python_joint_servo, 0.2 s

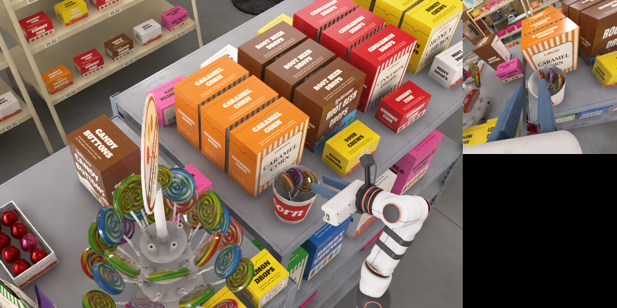R joints 155 29 39 140 107 -26, 267 -512 224, 65 -64 -40, -72 -69 -6, 30. Torso joints 569. Camera 488 274 1282, 1 -63 -78, -100 -4 2
arm.servo_j([2.713, 0.508, 0.685, 2.449, 1.874, -0.459])
arm.gripper.move(0.030)
torso.move(0.569)

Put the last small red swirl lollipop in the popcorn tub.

arm.servo_j([2.684, 0.517, 0.734, 2.462, 1.894, -0.472])
torso.move(0.582)
